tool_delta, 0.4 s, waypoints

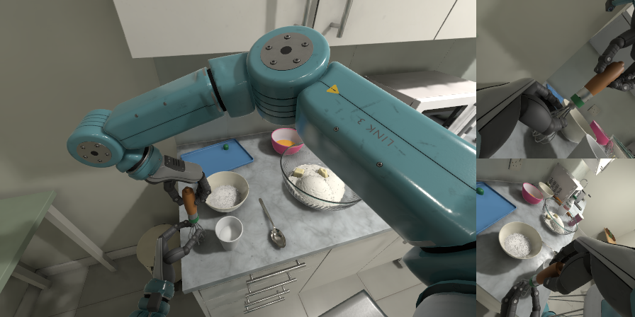R -114 362 273, -2 100 -3, 96 3 29, 21, tips 15 26 125, 21 63 126, 4 62 125. L -124 484 265, 71 -3 70, 70 2 -71, 17, tips 15 -29 124, 22 -60 125, 4 -63 125. Base. Head -22 41. Camera 558, 0 66 76, 100 0 0

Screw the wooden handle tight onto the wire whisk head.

R500498500499500498503t500498500i500502500m500501500 L499500500500500500485t500476491i499516493m500510497 B500500500 E501500
